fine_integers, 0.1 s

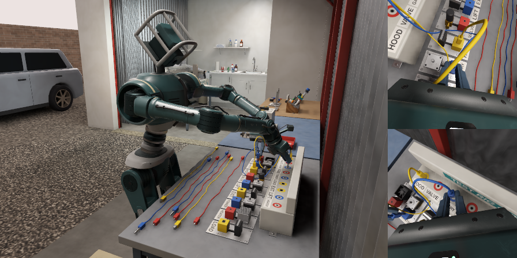R 606 117 127, 43 44 -79, 71 -70 0, 14. L 450 261 79, 7 -61 -79, -99 -10 0, 14. Base. Camera 695 -1114 603, -39 88 -28, 91 41 1
60594,11720,12742,-25396,-10551,-8787,1375,45039,26100,7915,19420,-17539,6753,1380,0,0,0

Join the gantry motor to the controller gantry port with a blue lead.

60594,11721,12043,-25395,-10551,-8787,0,45036,26098,7317,19443,-17560,6764,0,1,2,0
